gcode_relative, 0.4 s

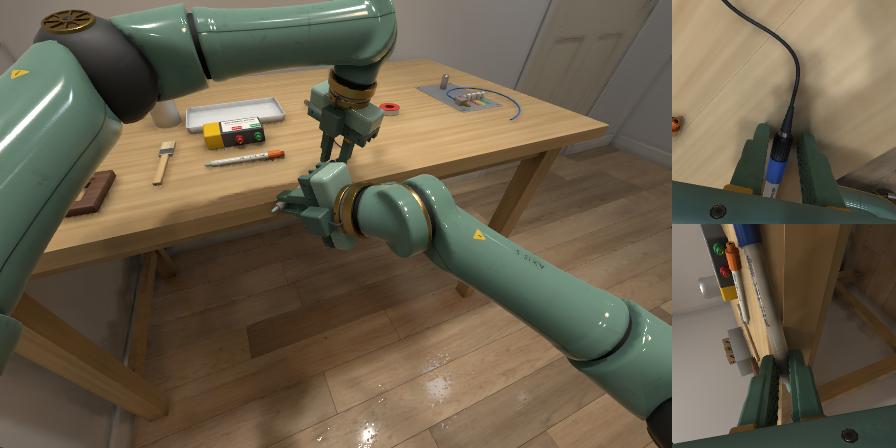R 563 261 8, 14 93 -34, -2 -34 -94, 11. L 694 250 19, 6 25 -97, -12 -96 -26, 25. Camera 297 38 273, 65 34 -68, 46 -89 0

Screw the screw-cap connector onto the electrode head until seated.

T1 G91 G1 X0.1 Y-0.3 Z0.0 A0.0 B0.0 C0.0 S0.0
T2 G91 G1 X0.5 Y4.1 Z-1.2 A-17.6 B2.3 C-0.7 S7.6
